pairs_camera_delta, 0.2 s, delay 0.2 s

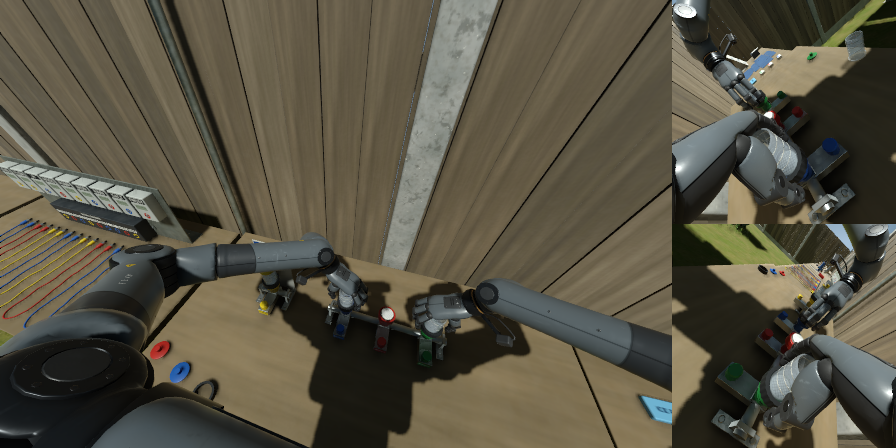R 283 294 652, 1 72 69, -97 -17 19, 66, tips 17 5 124, 27 88 125, 6 88 125, -16 88 121. L 30 241 710, 0 73 68, -92 -26 29, 66, tips 17 -5 124, 27 -88 125, 6 -88 124, -16 -88 121. Base. Camera 777, 0 -73 -68

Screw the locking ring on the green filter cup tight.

R: position x=+0 y=+0 z=+0 rotation rx=-0.3 ry=-30.7 rz=-29.1 thumb thumb_x=+0 thumb_y=+0 thumb_z=+0 index index_x=+0 index_y=+0 index_z=+0 middle middle_x=+0 middle_y=+0 middle_z=+0 ring ring_x=+0 ring_y=+0 ring_z=+0 | L: position x=+1 y=+3 z=-1 rotation rx=-0.6 ry=-28.3 rz=-26.7 grip=+1 thumb thumb_x=+0 thumb_y=+0 thumb_z=+0 index index_x=+0 index_y=+0 index_z=+0 ring ring_x=+0 ring_y=+0 ring_z=+0 | base forward=+0 left=+0 turn_left=+0.0
